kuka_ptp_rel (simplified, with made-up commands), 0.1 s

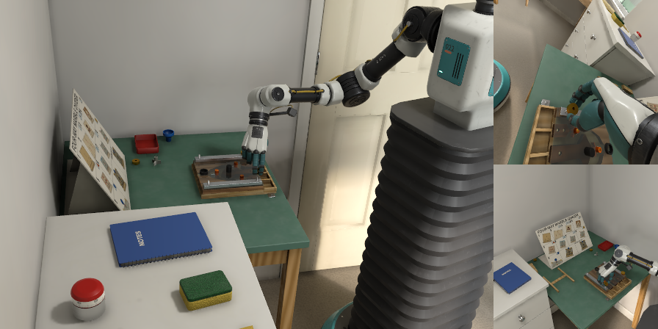R joints 6 36 91 66 -76 -56, 426 -352 90, 0 0 -100, 57 82 0, 20, tips 15 28 124, 24 63 125, 6 63 125, -10 42 59, -22 40 54. Torso joints 453. Base. Camera 1251 977 978, -44 -75 -49, -88 48 6

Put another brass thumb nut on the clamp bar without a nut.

GRIP(4.9)
